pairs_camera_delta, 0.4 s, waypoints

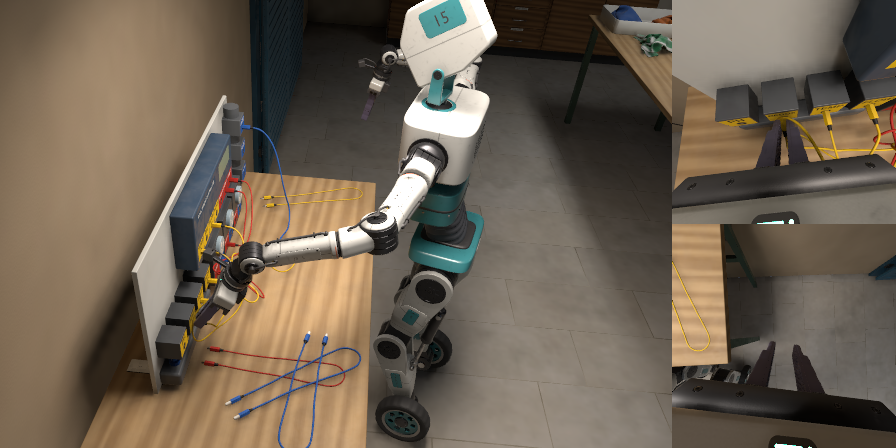R 117 -428 2416, -29 73 62, 26 -56 79, 32. L -343 243 1567, -57 64 52, 7 -59 81, 11. Base. Camera 1274, 6 -80 -59

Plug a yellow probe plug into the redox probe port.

R: position x=+0 y=+0 z=+0 | L: position x=+1 y=-3 z=-1 rotation rx=+0.1 ry=+0.0 rz=+0.4 grip=+21 | base forward=+0 left=+0 turn_left=+0.0
